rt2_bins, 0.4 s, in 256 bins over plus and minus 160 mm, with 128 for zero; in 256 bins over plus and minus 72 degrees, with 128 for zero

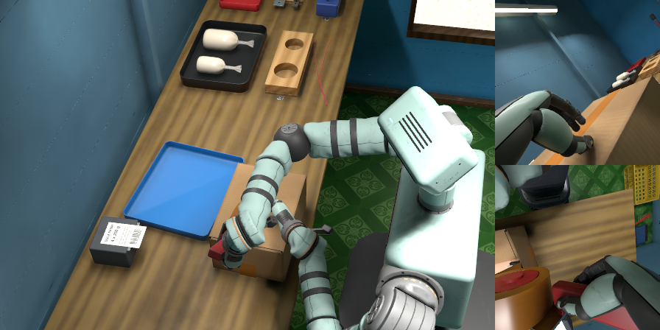R 445 24 304, 54 -68 -50, -7 55 -83, 14, tips 21 24 105, 17 53 105, 4 50 103. L 388 -205 163, 36 -51 -78, -67 45 -60, 17, tips 13 -26 104, 18 -56 105, 3 -55 106. Base. Camera 67 882 1585, 23 -64 -73, -96 -29 -5

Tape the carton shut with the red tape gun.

0 127 146 114 127 128 128 253 127 127 127 128 128 128 129 129 129 128 128 128 128 128 128 112 128 130 127 128 128 128 128 128 128 128 128 128
